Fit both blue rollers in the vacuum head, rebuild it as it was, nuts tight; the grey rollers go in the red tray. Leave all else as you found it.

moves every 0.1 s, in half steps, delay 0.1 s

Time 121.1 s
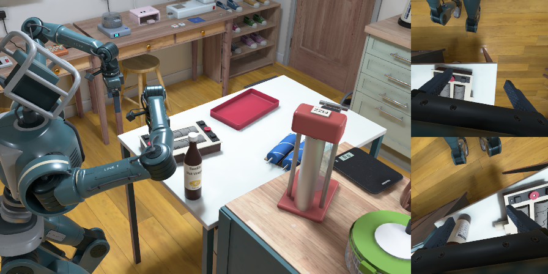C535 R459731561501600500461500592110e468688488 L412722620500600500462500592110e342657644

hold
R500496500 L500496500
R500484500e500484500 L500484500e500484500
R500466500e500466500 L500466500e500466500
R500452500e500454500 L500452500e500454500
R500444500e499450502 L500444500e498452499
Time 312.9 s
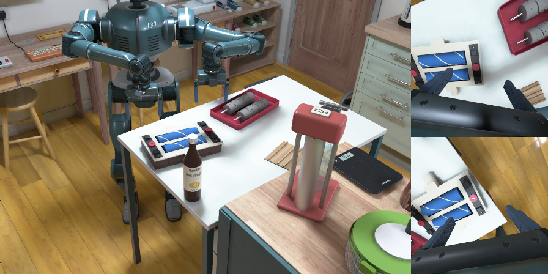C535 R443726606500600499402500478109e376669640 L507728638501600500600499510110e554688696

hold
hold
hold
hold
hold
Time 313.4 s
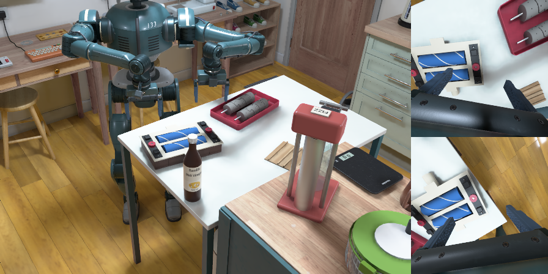C535 R443726606500600499402500478109e376669640 L507728638501600500600499510110e554688696

hold
hold
hold
hold
hold
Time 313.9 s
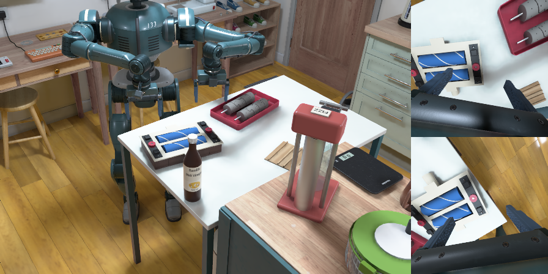C535 R443726606500600499402500478109e376669640 L507728638501600500600499510110e554688696

done
